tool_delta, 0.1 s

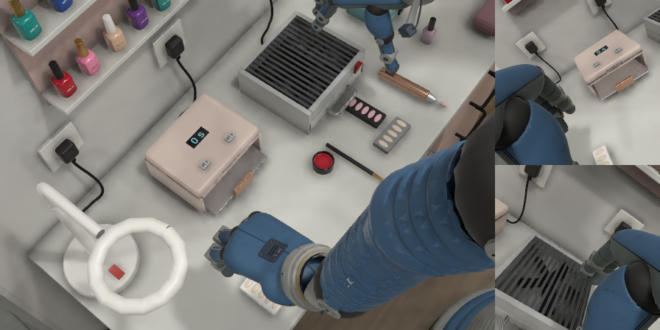R 160 1049 835, 0 100 0, -78 0 63, 154, tips 26 -17 196, 37 167 199, 7 168 200, -22 168 194. L -18 1029 334, 0 100 0, 78 0 -63, 140, tips 26 17 196, 33 -166 198, 7 -130 195, -22 -141 195. Camera 1978, -6 88 46, 100 6 0

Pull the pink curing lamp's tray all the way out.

R500500500500500500500 L500500500500500500471t500500500i495500499m503560433r504578417
